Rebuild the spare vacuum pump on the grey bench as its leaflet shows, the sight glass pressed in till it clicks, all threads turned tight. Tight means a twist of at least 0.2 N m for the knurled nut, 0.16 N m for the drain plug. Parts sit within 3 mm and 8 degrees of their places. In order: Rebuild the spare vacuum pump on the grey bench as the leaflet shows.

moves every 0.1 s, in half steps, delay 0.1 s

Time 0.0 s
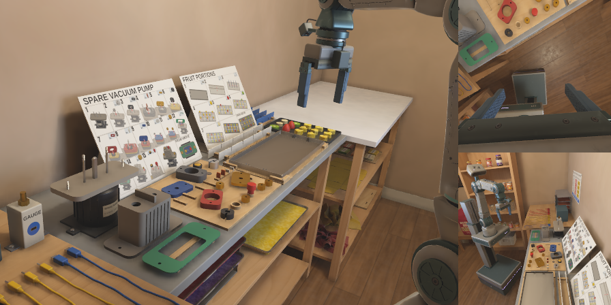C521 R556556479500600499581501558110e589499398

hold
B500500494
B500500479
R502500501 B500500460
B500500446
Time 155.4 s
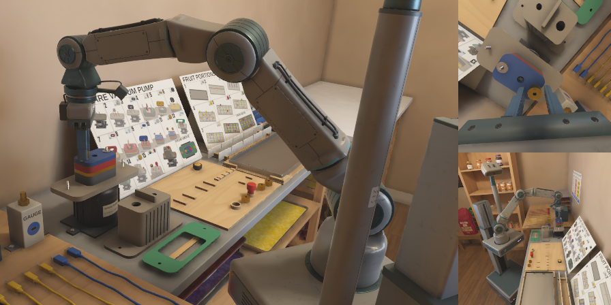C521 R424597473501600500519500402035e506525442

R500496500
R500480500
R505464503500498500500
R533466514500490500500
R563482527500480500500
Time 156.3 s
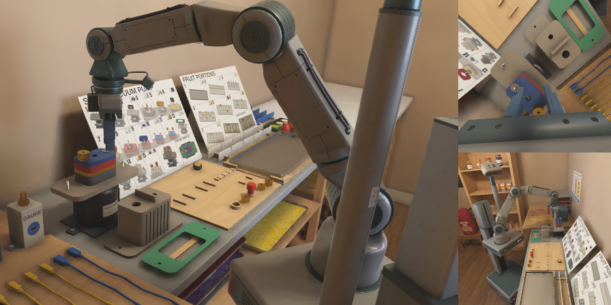C521 R440593480500600500536500407035e518515444

R596532541500468500500
R596534541501470498500
R596536541501470498500
R596538541500470500500
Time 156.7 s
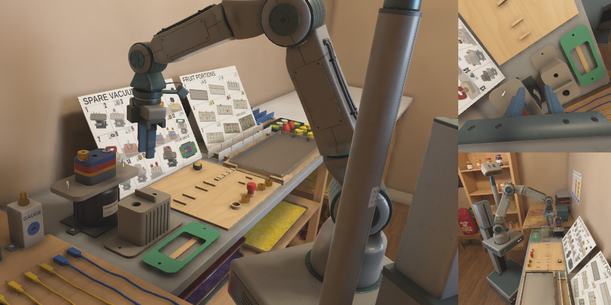C521 R463601489500600500559500419035e533507448

R593538542500470500500
R593538542500470500500
R594540540501470498500
R594542540501470498500
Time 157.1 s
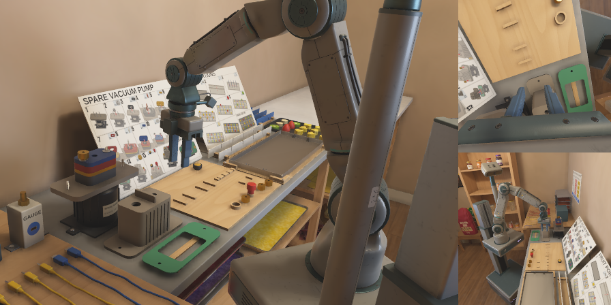C521 R482609498500600500575500434035e541504451

R592542539500470500500
R592544539500470500500
R592546539501470498500
R591548538501472498500
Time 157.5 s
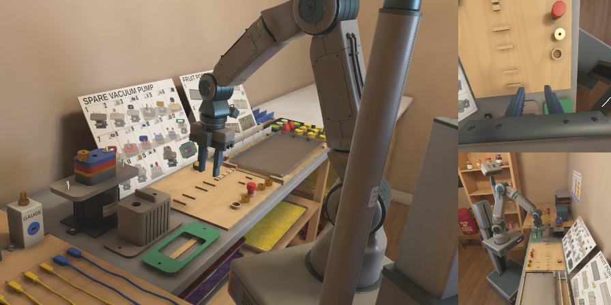C521 R501618506500600500587500451035e546503455

R584546537500474500500
R577546534500474500500
R563542527500478500500
R550538520501484498500
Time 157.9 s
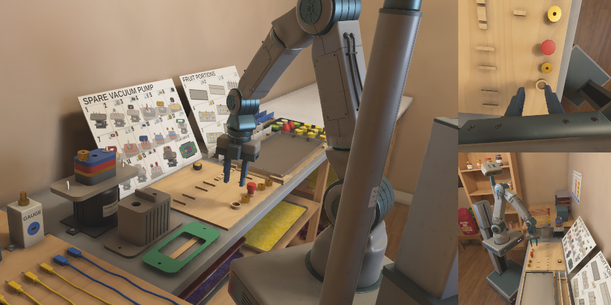C521 R518628514500600500595500469035e547505462

R533532514501490498500
R518526509500494500500
R507514504
hold
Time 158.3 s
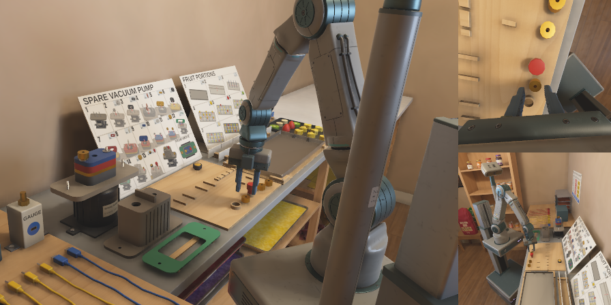C521 R524634516500600500597500475035e546506466

hold
hold
R502512501
R502524501
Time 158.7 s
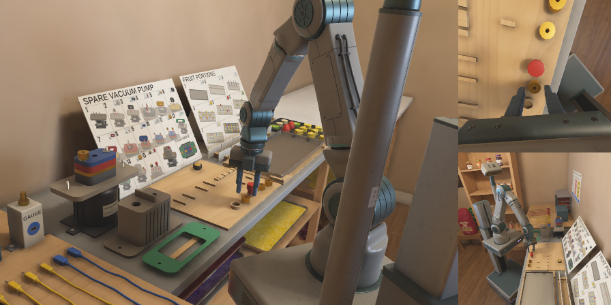C521 R524635516500600500597500475035e546506466

R500528500
R497520501
R500510500
hold
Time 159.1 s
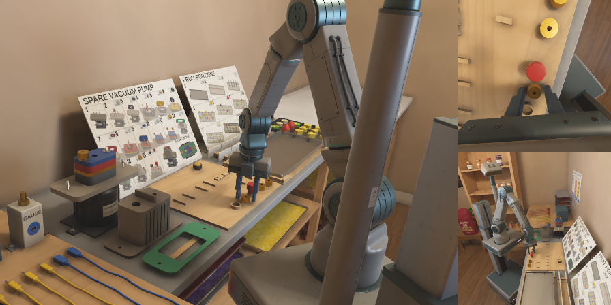C521 R524639516500600500597500475035e544508469

hold
hold
R500500500500500500465
hold
hold
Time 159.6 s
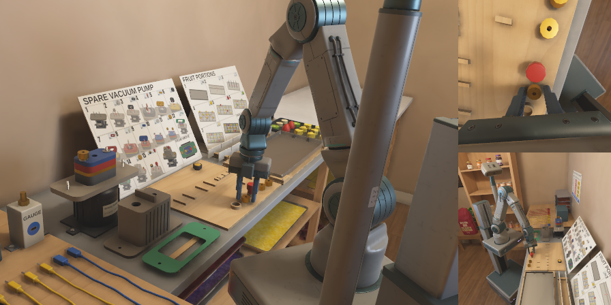C521 R524639516500600500597500475024e544508469

hold
R496490498500496500500
R490474497500492500500
R473458491500482500500
R453448486500466500500
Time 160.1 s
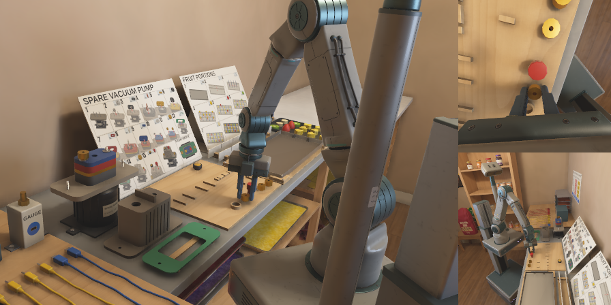C521 R523636516500600500598500479024e545507466

R434444481501452498500
R420442476500442500500
R413442473500438500500
R411444472500436500500
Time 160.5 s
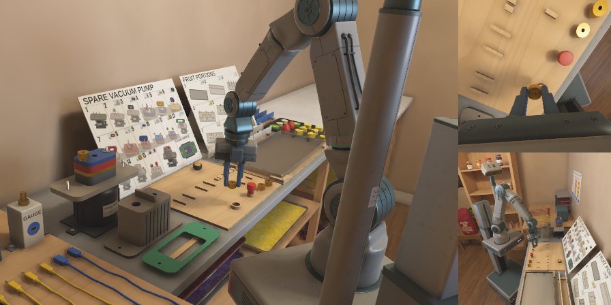C521 R509624512500600500599500515024e547504460

R409446473500436500500
R410448474498434499500e481502488
R409450473498434499500
R407450472500434500500
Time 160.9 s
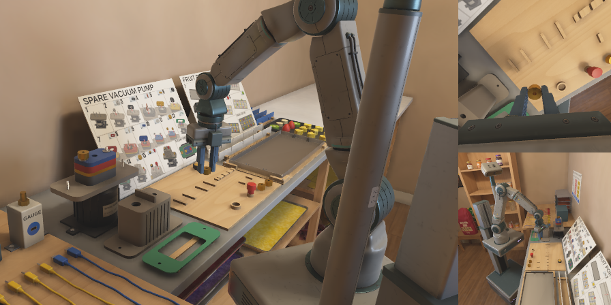C521 R490613506501600499581500559024e543505457

R407452472499432502500
R409452473499432502500
R407454472500432500500
R405456471500432500500
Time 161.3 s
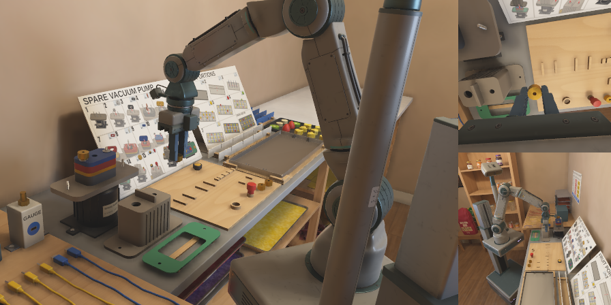C521 R473604501500600499549501587024e539506458

R405458471500432500500
R405460471499432502500
R407462472499432502500
R410468474499436502500
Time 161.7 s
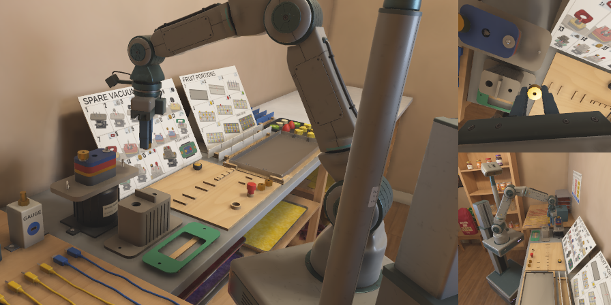C521 R451594494500600499496501600024e528513462

R420478476500442500500
R434488481500452500500
R453500486501464503500
R473514491501480503500
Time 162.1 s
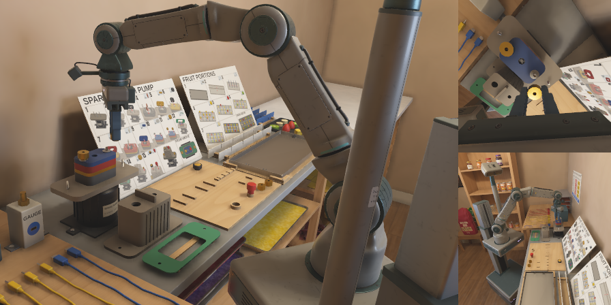C521 R435590489501600499458501591024e518520464

R490516497
R497510501500498500500
hold
hold
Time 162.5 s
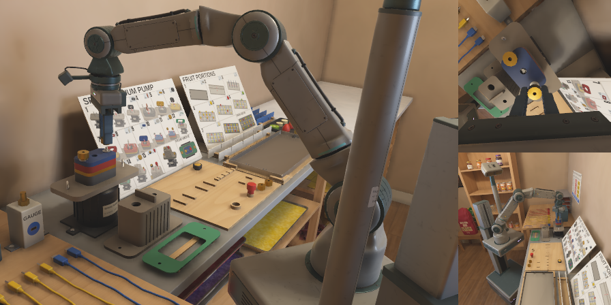C521 R433593488500600499452501588024e517521464

hold
R500504500
R500508500
R500512500
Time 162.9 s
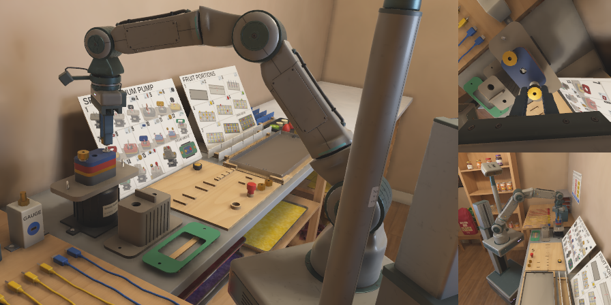C521 R433594488500600499452501588024e517521464

R500512500
R500512500
R500510500
hold
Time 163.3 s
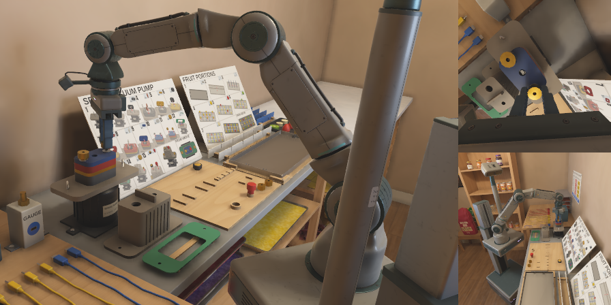C521 R433596488500600499452501588024e516521465

hold
R500502500500546500500
R502502501500592500500
R502502501500612500500
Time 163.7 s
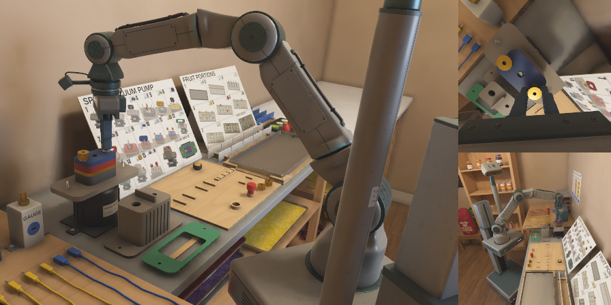C521 R433596488500600499481501598024e516521463

R502502501500612500500
R502502501500614500500
R502502501500614500500
R502502501500614500500
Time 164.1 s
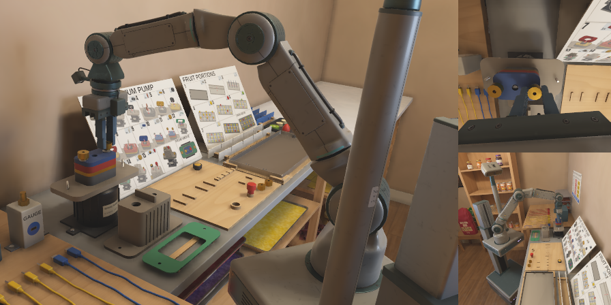C521 R433596488500600500558501581024e514521459

R502502501500614500500
R502502501500614500500
R502502501500614500500
R502502501500614500500
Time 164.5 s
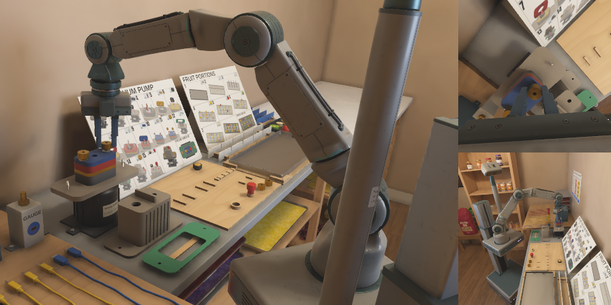C521 R433596489500600500599500513024e513521454

R503502499500614500500
R503500499500612500500e486506473
R503500499500612500500
R503500499500614500500
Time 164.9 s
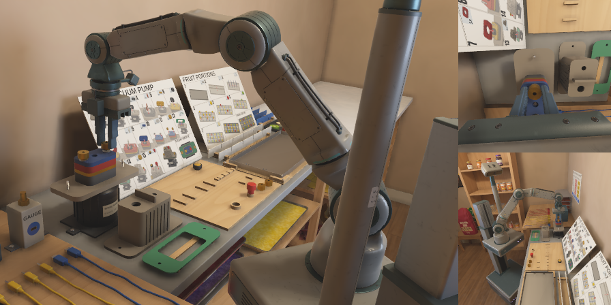C521 R433596489500600500584500446024e511521450

R503500499500614500500
R501500498500614500500
R500500500500606500500
R500500500500568500500
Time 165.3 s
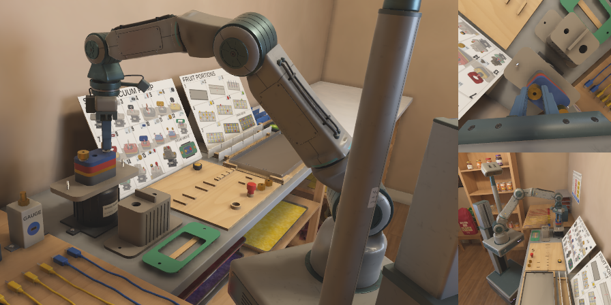C521 R433596489501600500518500402024e509523446

R500500500500526500500
hold
hold
R502500501500500500510
R502500501500500500508
